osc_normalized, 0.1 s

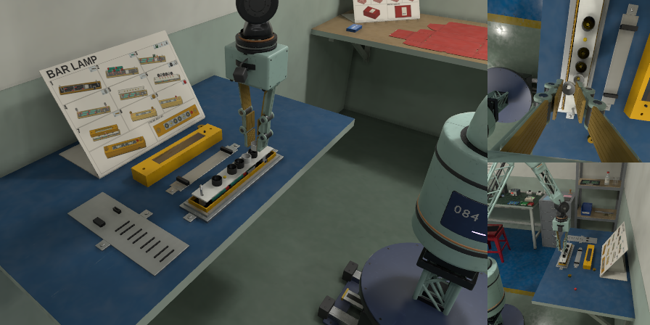R 371 -508 892, -3 0 -100, 0 -100 0, 25. Base. Camera 1060 -37 1408, -66 -49 -58, -60 80 0

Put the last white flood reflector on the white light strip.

[0.149, -0.036, -0.002, 0.000, 0.000, 0.000, 0.81, 0.000, 0.000, 0.000]
